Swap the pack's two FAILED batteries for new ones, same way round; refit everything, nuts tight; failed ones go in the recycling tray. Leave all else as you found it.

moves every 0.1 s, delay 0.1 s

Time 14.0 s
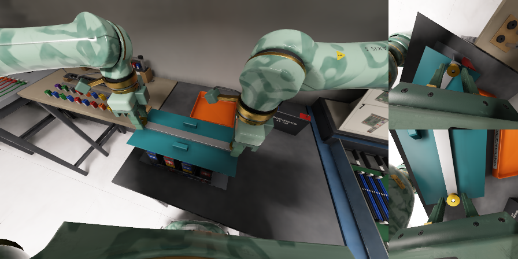C553 R528580296500600499532501595039e600525294 L458580319500600500510500599039e391525294 E504553

R500500500500553500500 L501500500500549500500
R500500500500553500500 L500500499500549500500
R500500499500553499500 L500499499500549500500
R500500499500552499500e497515503 L500499500500548500500
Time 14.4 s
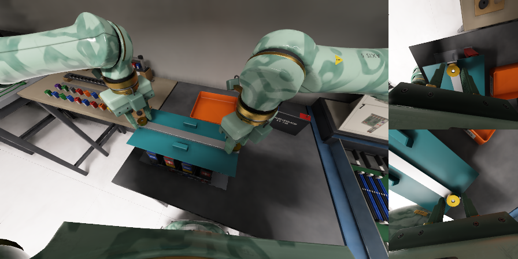C553 R528580296500600499590501544039e600530295 L458580319499600500574501568039e391530295 E504553

R500499499500552500500 L500500500500548500500
R500500500500553500500 L500500499500549500500
R500500500500553500500 L500499499500549500500
R500500499500553500500 L500499500500549500500
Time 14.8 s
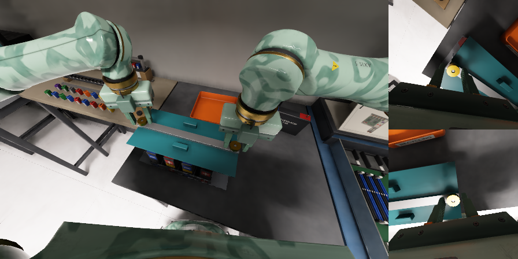C553 R528580296500600499595500468039e600536295 L458579319500600500600500502039e391536296 E504553

R500500499500552499500 L501500500500548500500e504518502
R500500500500552499500 L501500499500548500500
R500499500500553500500 L500500500500549500500
R500500499500552500500 L500500500500548500500
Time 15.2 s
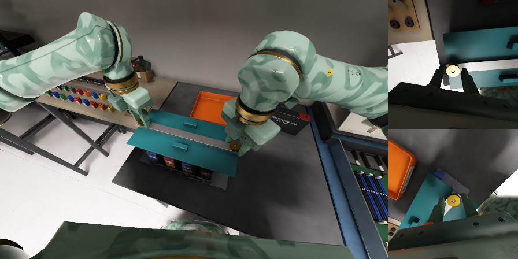C553 R528580297500600499545499411039e598542296 L458580319500600500576500435039e392543296 E504553

R500500499500545500460 L500500500500541500461e500506500
R500500499500508500500e500497500 L500500499500506500500
R500499500500468500500 L499499499501468500500
R500499500500448500500 L499499499500450500500
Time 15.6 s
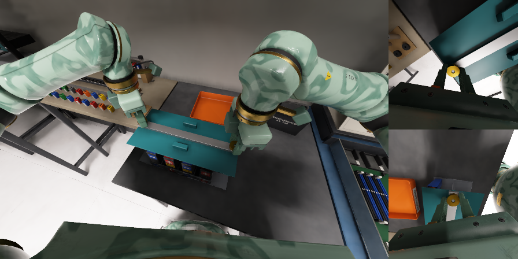C553 R528580296500600499512499401028e597545296 L458580319500600500553500415028e393546297 E504553

R500499500501445500500 L499499499500446500500
R500499500501444500500 L500499499500444500500
R500499500501444500500 L500499499500445500500
R500499500501445500500 L500499499500446500500
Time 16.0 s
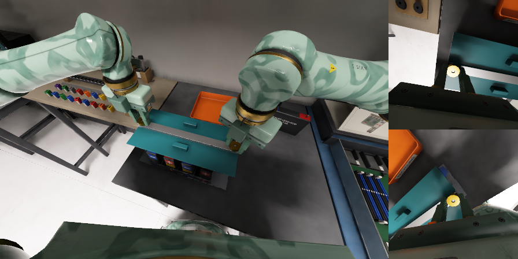C553 R528580296500600499580499440028e599538296 L458580319500600500598500478027e391538296 E504553

R500499500500444500500 L500499499500445500500
R500499499500445500500 L500499499500446500500
R500499499500445500500 L500499499500445500500
R500499499500445500500 L500499499500446500500
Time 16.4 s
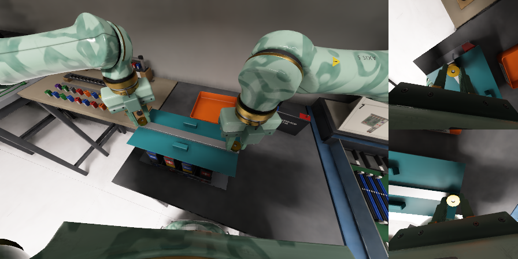C553 R528580296500600499598500518028e600531295 L458580319500600500583500556027e391531295 E504553

R500499499500445501500 L500499499500446500500
R500499499500445501500 L500499499500446500500
R500499499500446500500 L500499499500447500500
R500499500500445500500 L500500499500446500500e501488498
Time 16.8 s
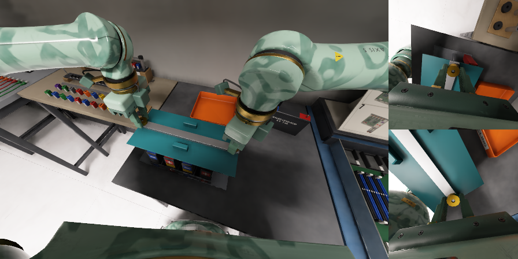C553 R528580296500600500554500584028e600526294 L458580319499600500517500598027e391524294 E504553

R500499500500445500500 L500500499500446500500
R500499500500445500500 L500500499501446500500
R500499500500444500500 L500500499501446500500
R500499500500445500500 L500500499501446500500
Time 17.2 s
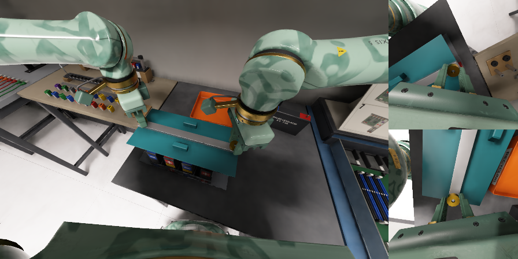C553 R528580296500600500475500597028e600521293 L458579319500600500441500581027e391518293 E504553

R500499500500446500500 L500500499501447500500
R500499500500445500500 L500500499501446500500
R500499500500445500500 L500500499501446500500
R500499500500445500500 L500500499500446501500
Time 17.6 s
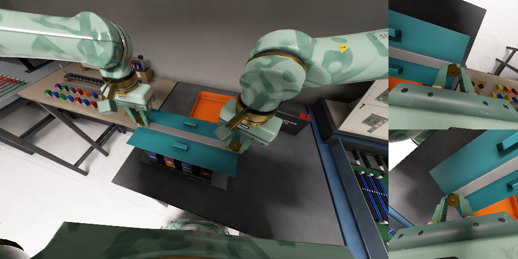C553 R528580296500600500413500549028e600517292 L458579319500600500401500513027e393512291 E504553

R500499500500445500500 L499500499500447501500
R500499500500445500500 L499500499500446501500
R500499500500445500500 L499500499500446501500
R500499500500445500500 L499500499500446501500
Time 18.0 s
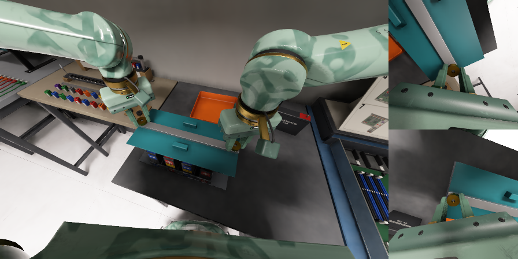C553 R528580296500600500405500470028e599513291 L458579319500600500421500438027e395504290 E504553

R500499500500449500500 L499500499500449501500
R500499500500467500500 L499500499500468501500
L499501499500488501500
hold
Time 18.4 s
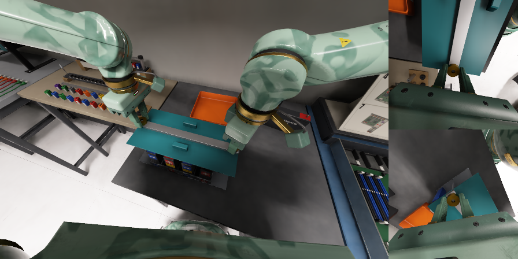C553 R528580296500600500438500422028e599511291 L458579319500600500468500405027e399498288 E504553

hold
R500499500500523500511 L499500499500523501512
R500499500500545500500 L499500499500545501500
R500500499500554500500 L499500499500553500500
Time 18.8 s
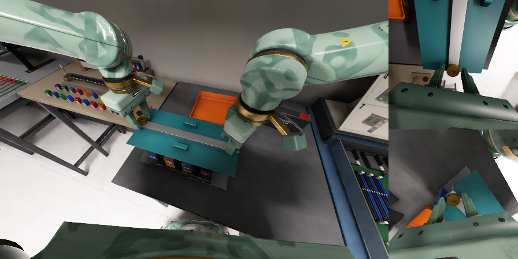C553 R528580296500600500422500438039e599512291 L458579319500600500449500414039e398499288 E504553

R500500499500555500500 L500500499500553500500
R500500499500556500500 L500500500500554500500
R500500499500554500500 L500499500500553500500
R500500500500555500500 L500499500500553500500
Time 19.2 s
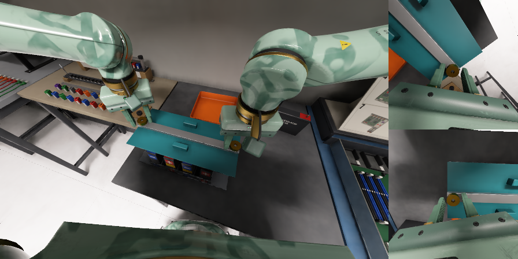C553 R528580296500600500401500514039e600514291 L458579319500600500403500476039e394506290 E504553

R500499500500555500500 L500499500500552501500
R500500499500555500500 L500500500500553501500
R500500499500555500500 L501500500499554500500
R500500499500555500500 L501500499499553500500
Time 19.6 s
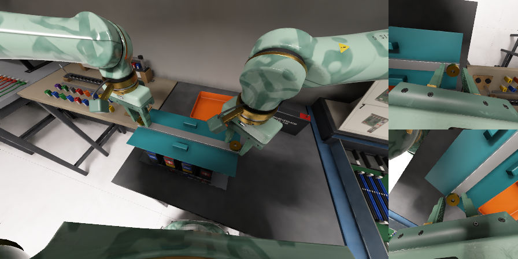C553 R528580296500600499450501587039e600519293 L458579319500600500420500560039e392515292 E504553

R500499500500555500500 L500499499500553500500
R500500500500554500500 L500499500500552500500
R500500500500555500500 L500500500500552500500
R500500499500555500500 L500500500500553500500
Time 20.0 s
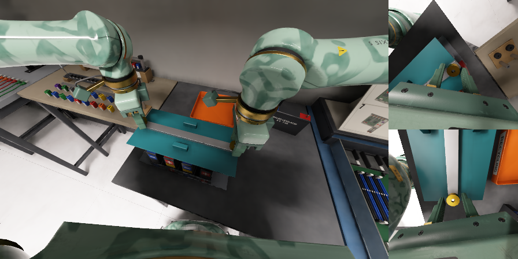C553 R528580296500600499529501596039e600523293 L458579319500600500485500599039e391521293 E504553

R500499499500555500500e500513502 L500500499500553500500
R500500499500555500500 L500500499500553500500
R500500500501555500500 L500500499500553500500
R500500500500555499500 L500500500500553500500
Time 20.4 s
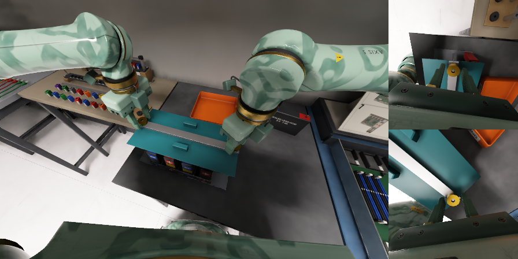C553 R528580297500600499585501553039e601527294 L458580319500600500552500586039e391526294 E504553

R499500499500555500500 L500499500500553500500
R500500499500555500500 L500499499500553500500
R500500499500555500500 L501500499500553500500
R500500500500555500500 L501500500501553500500
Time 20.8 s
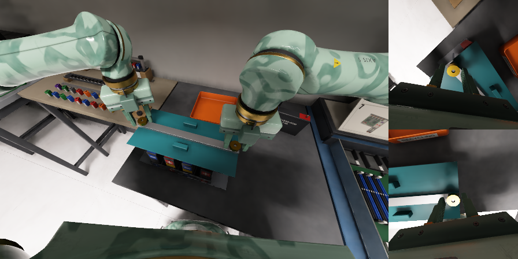C553 R528580297500600500597500474039e600533295 L458580319500600500597500523039e391533295 E504553

R500500500500554499500e496516503 L500500500501552500500
R500499499500555499500 L500500499500552501500
R500499499500556500500 L500499499500553501500e504519503
R500500499500555500500 L500499500500553500500
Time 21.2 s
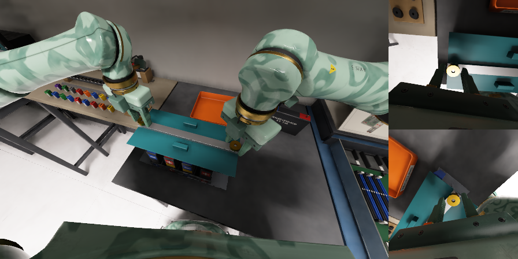C553 R528580296500600500547500412039e599539296 L458579319499600500585501448039e392539296 E504553

R500500499500547500460 L500500500500546500461
R500500500500509500500 L500500500500508500500
R500500500500468500500 L500500499500469500500
R500500500500448500500 L500500499500449500500
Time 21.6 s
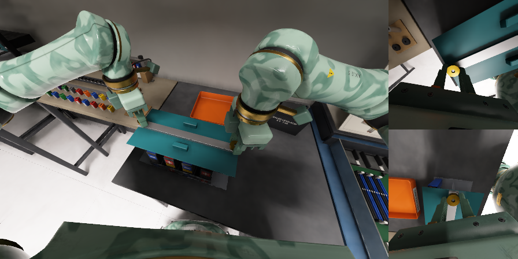C553 R528580296500600500512500401029e598543296 L458579319500600500562500421028e393544297 E504553

R500500500500444500500 L500500499500445500500
R500500500500445500500 L500500499500446500500
R500500500500445500500 L500500499500445500500
R500500500500445500500 L500500499500445500500
